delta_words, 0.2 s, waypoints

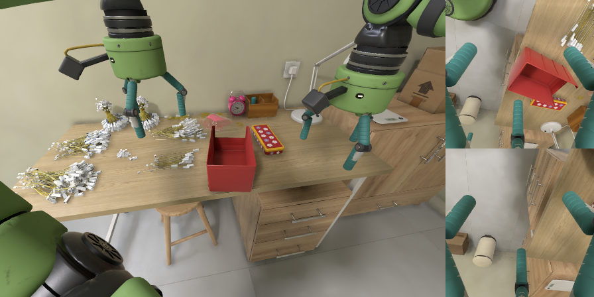R 217 212 279, 0 100 0, -82 0 57, 102. L -137 174 320, 0 100 0, -82 0 57, 102. Camera 1235, 0 61 79, 100 0 0

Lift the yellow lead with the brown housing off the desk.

R down 24 open 1 L down 24
